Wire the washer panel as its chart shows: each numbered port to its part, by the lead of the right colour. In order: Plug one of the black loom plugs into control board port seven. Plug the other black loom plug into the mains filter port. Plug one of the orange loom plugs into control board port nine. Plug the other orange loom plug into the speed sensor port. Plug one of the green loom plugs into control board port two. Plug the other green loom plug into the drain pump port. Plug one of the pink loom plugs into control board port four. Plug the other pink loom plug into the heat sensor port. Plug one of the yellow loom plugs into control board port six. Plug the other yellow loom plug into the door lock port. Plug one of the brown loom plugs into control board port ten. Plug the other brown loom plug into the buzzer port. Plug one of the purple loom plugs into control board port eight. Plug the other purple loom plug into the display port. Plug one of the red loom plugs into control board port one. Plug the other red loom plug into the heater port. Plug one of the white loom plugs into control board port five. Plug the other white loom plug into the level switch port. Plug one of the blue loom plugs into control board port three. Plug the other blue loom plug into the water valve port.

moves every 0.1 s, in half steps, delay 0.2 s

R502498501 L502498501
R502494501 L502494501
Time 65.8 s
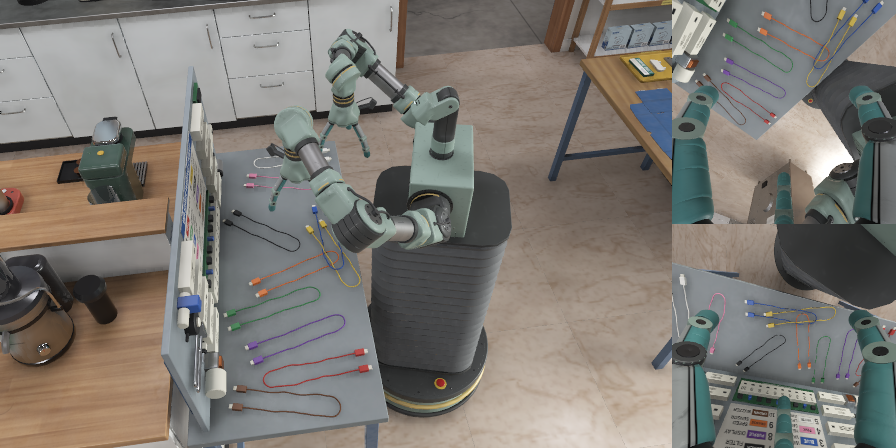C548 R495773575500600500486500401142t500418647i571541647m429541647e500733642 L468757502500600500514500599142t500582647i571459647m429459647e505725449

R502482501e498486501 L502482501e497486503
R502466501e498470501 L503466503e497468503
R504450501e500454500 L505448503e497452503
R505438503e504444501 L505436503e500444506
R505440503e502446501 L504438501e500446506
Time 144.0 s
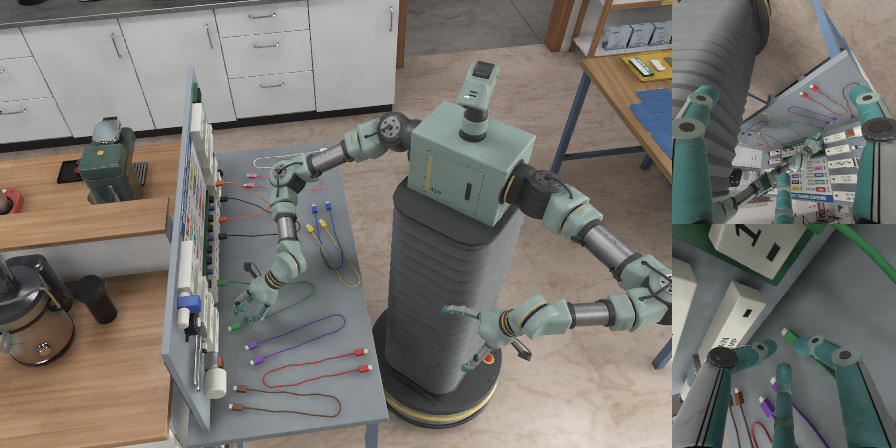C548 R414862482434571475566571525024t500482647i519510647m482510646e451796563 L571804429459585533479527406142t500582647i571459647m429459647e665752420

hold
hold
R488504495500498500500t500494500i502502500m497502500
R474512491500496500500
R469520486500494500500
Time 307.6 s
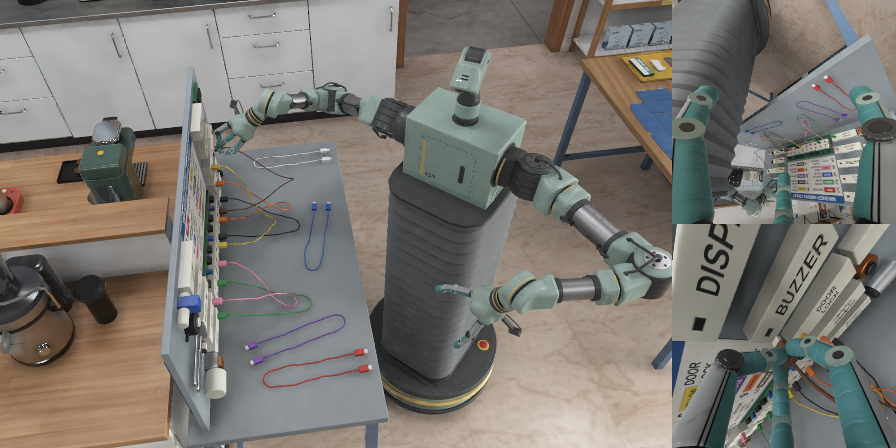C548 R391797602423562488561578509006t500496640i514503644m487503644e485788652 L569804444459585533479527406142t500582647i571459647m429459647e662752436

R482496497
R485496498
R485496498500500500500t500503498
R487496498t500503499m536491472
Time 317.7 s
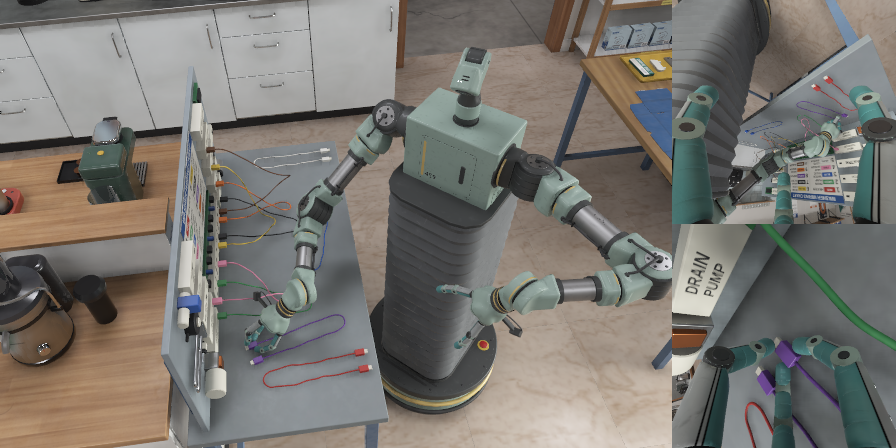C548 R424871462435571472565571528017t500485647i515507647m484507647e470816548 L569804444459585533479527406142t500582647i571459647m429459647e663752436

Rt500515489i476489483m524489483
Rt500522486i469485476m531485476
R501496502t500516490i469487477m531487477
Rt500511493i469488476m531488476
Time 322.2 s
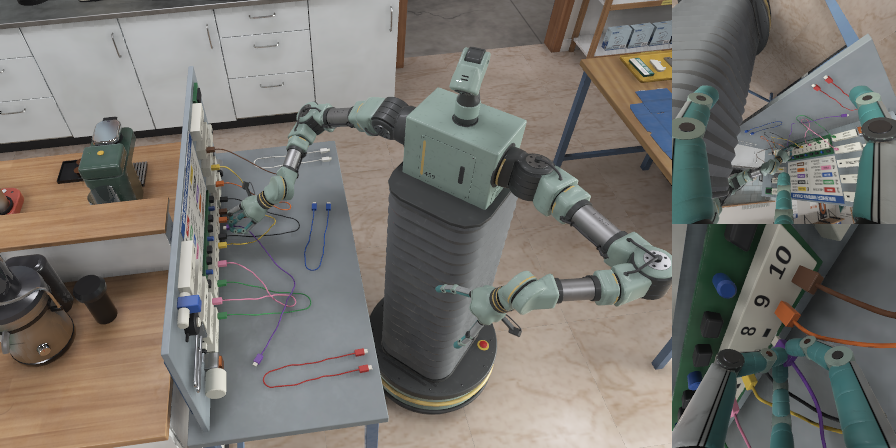C548 R396853565422562489562578508006t500496640i513503644m486503644e467794633 L569804444459585533479527406142t500582647i571459647m429459647e662752436

R485496498t500502499
R485496498t500514491i468486476m532487476
R485496498
R487498500
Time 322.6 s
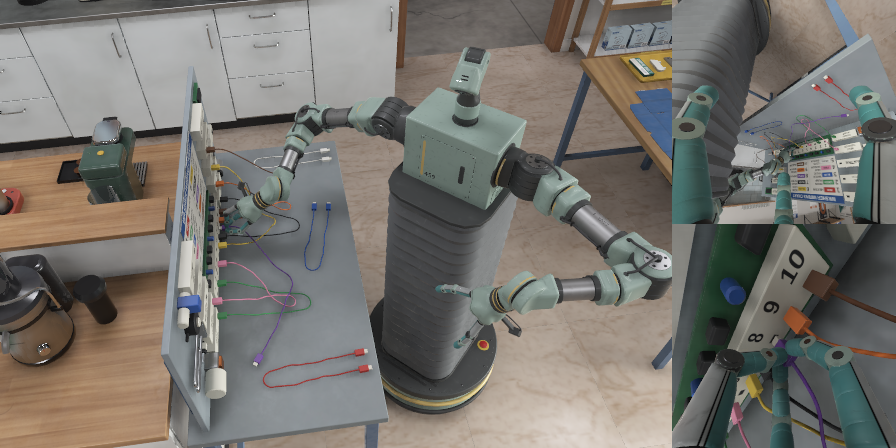C548 R392852564422562489561579508006t500496640i513503644m486503644e466794632 L569804444459585533479527406142t500582647i571459647m429459647e662752436

R490498501m532486476
hold
hold
R488498502
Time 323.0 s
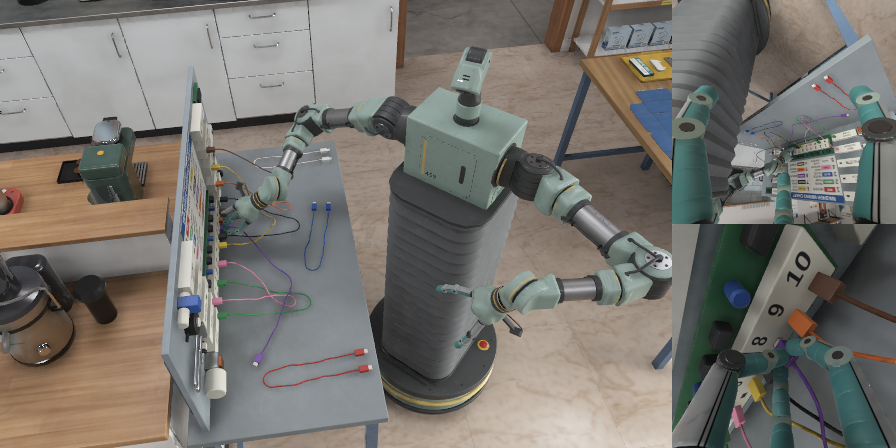C548 R391852564422562489561579508005t500497640i514503645m486503644e465794631 L569804444459585533479527406142t500582647i571459647m429459647e662752436

R484498501
R479498500
R477500499
hold
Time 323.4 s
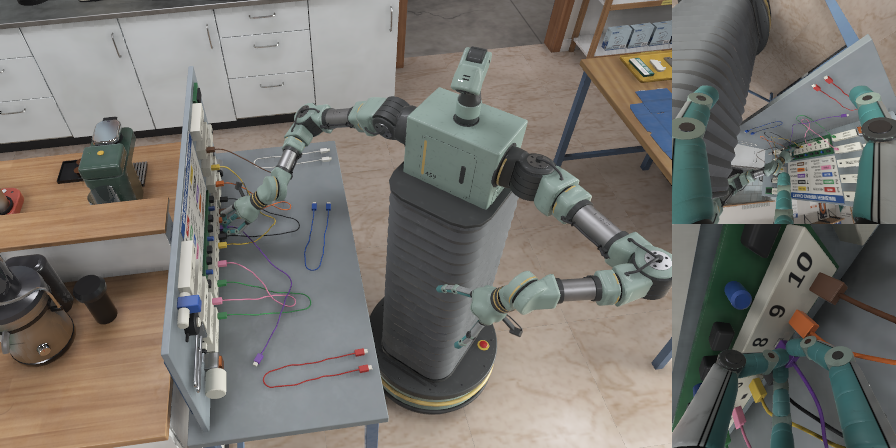C548 R391852564422562489561578508005t500498639i513504645m486504644e465793631 L569804444459585533479527406142t500582647i571459647m429459647e662752436

R484500501
R494498502
R501498504
R503498503
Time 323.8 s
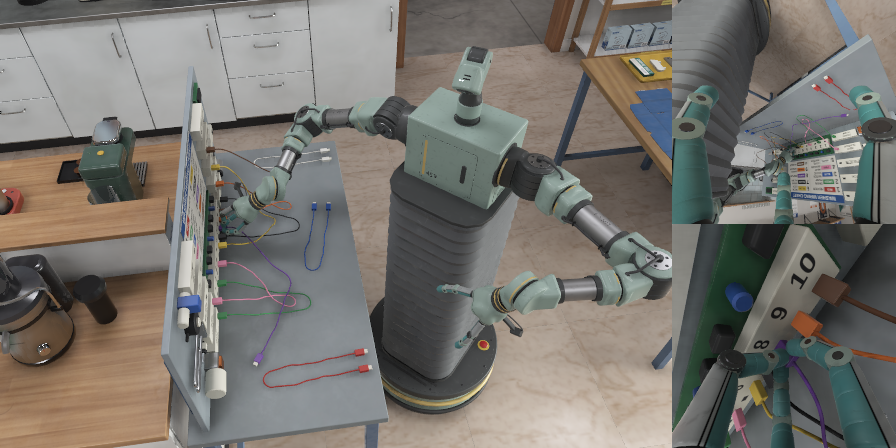C548 R390852564422562488562578508005t500498640i513504645m486504645e465793630 L569804444459585533479527406142t500582647i571459647m429459647e662752435

hold
hold
hold
hold
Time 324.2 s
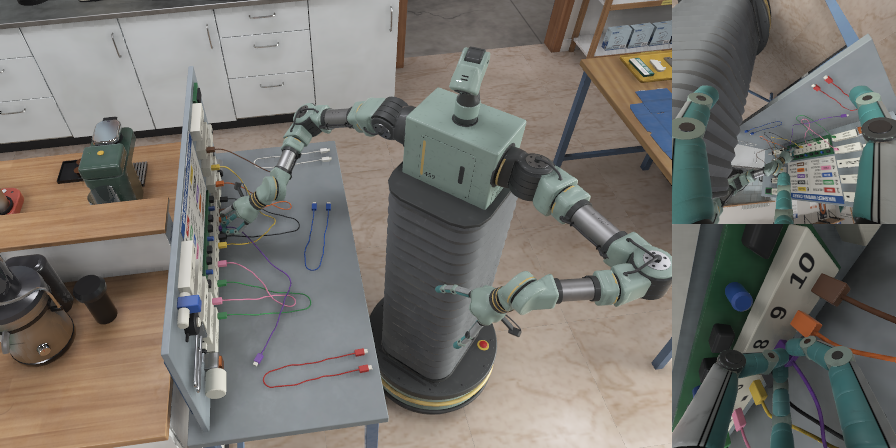C548 R390852564422562488561579508005t500497640i514503645m486503645e465793631 L569804444459585533479527406142t500582647i571459647m429459647e662752436

Rt500497499i484494490m516494490
Rt500488500i507504499m493504499
Rt500490498
Rt500489499i507506499m494506499
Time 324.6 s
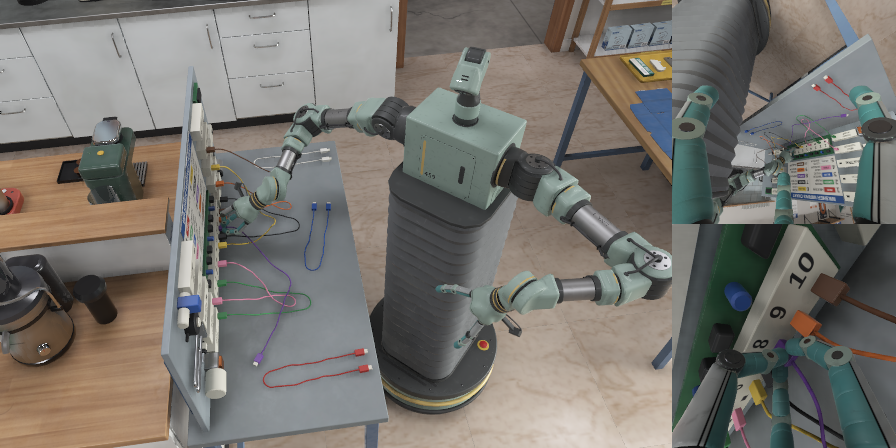C548 R390852564422562488561579508008t500493639i514502644m485503644e465793631 L569804444459585533479527406142t500582647i571459647m429459647e662752436

R502498501t500500501i509506500m491506500
Rt500504502i510505502m490505502
Rt500506501i510502504m490504504
Rt500504500i505497503m495499503
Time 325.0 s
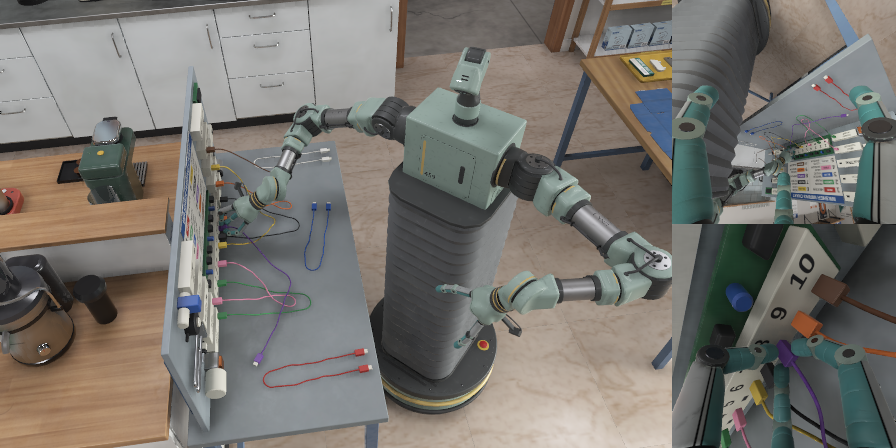C548 R390852564422562489561579508020t500487640i519508642m481508642e465793631 L569804444459585533479527406142t500582647i571459647m429459647e663752436

Rt500502500i500492502m500495502
Ri497489501m505491501
Rt500501500i497489500m505491501
Ri496491500m506492500
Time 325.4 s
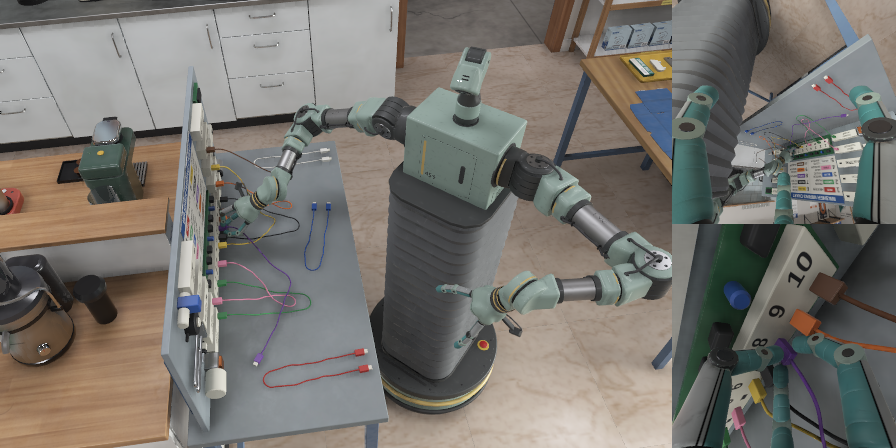C548 R391852564422562489561579508017t500491640i519504645m480505645e465793631 L569804444459585533479527406142t500582647i571459647m429459647e662752436

Ri498497499m504497499
R501494502i500503499m501502498
R509494503i504510499m497509499
R522492504i503513499m497511499e509504508
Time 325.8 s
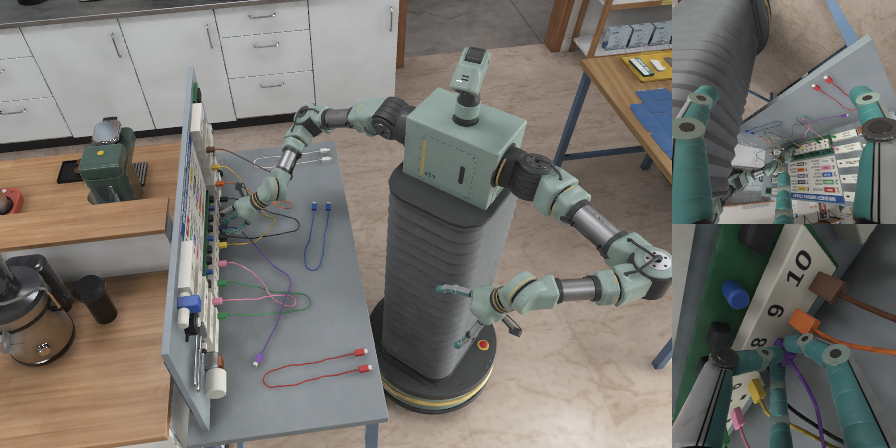C548 R391852564422562489561579508011t500492640i516500645m484501645e465794631 L569804444459585533479527406142t500582647i571459647m429459647e662752436

R532480495i503512499m497512499e508504506
R537464478502500501500t500498502i501503501m498504500
R551458449505500503500t500495504i499498502m501498502
R572468426507498504500t500493505i497496502m503496502
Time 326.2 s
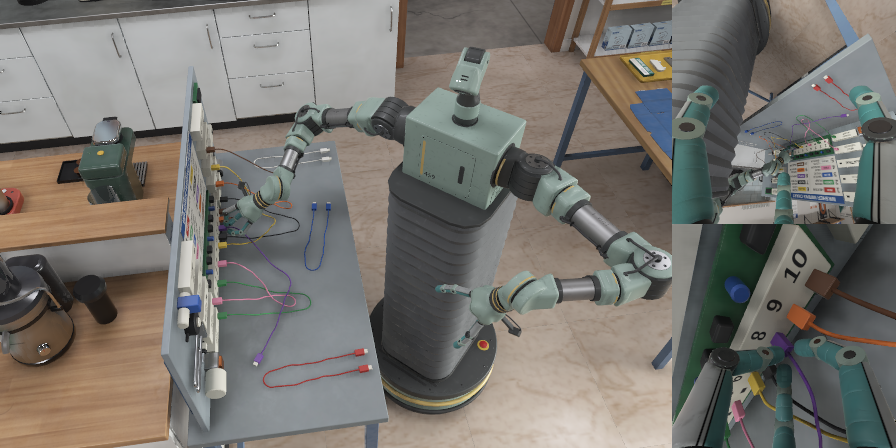C548 R395849563422562489561579508020t500491640i519512644m481513644e466794632 L569804444459585533479527406142t500582647i571459647m429459647e663752436

R588480411509498503500t500494504
R591486408510498505500m503498501
R593492407507498504500i498499501
R591496408507494504500t500499501
